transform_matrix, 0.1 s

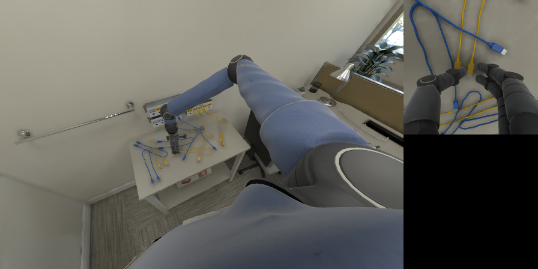R 707 -123 44, 0 0 -100, -92 39 1, 21, tips 0 -22 176, 15 22 178, -15 22 178. Base. Head -27 51. Camera 126 -40 911, 56 -28 -78, -45 -89 0
matrix: -0.391 -0.920 -0.005 0.707 -0.920 0.391 0.004 -0.123 -0.002 0.006 -1.000 0.044; gripper: 0.021; thumb: 0.000 -0.022 0.176; index: 0.015 0.022 0.178; middle: -0.015 0.022 0.178
base: 0.000 0.000 0.000
head: -0.470 0.889

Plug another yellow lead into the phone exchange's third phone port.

matrix: -0.391 -0.920 -0.002 0.707 -0.920 0.391 0.005 -0.123 -0.004 0.004 -1.000 0.027; gripper: 0.017; thumb: 0.000 -0.018 0.175; index: 0.015 0.019 0.177; middle: -0.015 0.019 0.177
